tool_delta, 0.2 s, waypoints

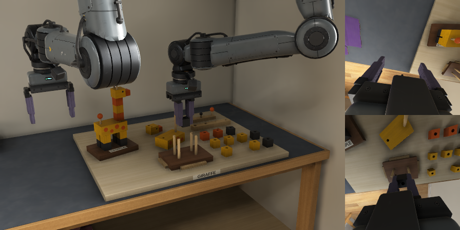R 27 383 1058, 0 100 0, 91 0 42, 24. L -336 322 954, 0 100 0, 90 0 44, 94. Base. Camera 522, -1 33 95, 100 2 0

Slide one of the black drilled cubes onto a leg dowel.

R508472502501500502491 L500500500500500500500 B500500500
